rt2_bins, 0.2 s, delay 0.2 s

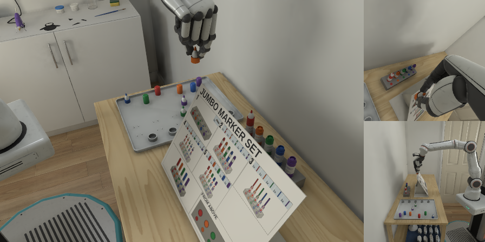R 579 -341 360, -2 2 -100, 24 -97 -2, 2, tips 22 51 176, 22 84 178, 9 64 89, -14 61 80, -31 59 72. Base. Camera 130 -900 715, 44 63 -64, 79 -61 -6

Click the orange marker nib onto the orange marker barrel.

0 151 101 117 129 128 138 254 128 128 128 128 128 128 128 128 128 128 128 128 128 128 128 128 128 128
